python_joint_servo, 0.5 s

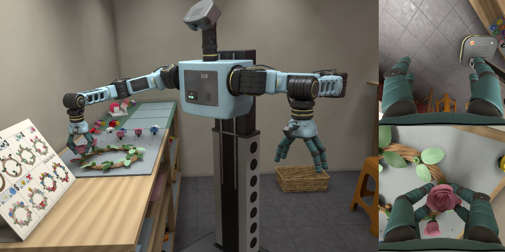R joints 64 60 -66 88 -106 95 -124, 497 -373 87, -4 -8 -100, 85 -52 0, 27, tips 19 -22 130, 19 22 130, -19 21 130, -19 -21 130. L joints 96 134 -91 130 -91 96 -94, 203 500 159, 0 0 -100, 0 -100 0, 112, tips 19 66 131, 19 -66 131, -19 -66 131, -19 66 131. Torso joints 681. Base. Camera 1039 938 513, -65 -72 -25, -73 68 -5
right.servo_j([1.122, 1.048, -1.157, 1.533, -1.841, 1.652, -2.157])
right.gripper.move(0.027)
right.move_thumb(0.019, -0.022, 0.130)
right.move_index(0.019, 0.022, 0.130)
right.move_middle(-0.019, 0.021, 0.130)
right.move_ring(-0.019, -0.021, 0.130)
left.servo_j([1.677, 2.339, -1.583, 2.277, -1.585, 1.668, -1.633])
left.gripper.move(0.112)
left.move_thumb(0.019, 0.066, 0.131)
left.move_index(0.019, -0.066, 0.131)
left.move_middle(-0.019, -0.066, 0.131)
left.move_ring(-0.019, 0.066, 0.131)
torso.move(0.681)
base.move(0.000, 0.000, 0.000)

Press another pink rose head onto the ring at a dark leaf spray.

right.servo_j([1.091, 1.079, -1.148, 1.556, -1.828, 1.591, -2.161])
right.gripper.move(0.012)
right.move_thumb(0.019, -0.020, 0.130)
right.move_index(0.019, 0.018, 0.129)
right.move_middle(-0.019, 0.018, 0.130)
right.move_ring(-0.019, -0.018, 0.129)
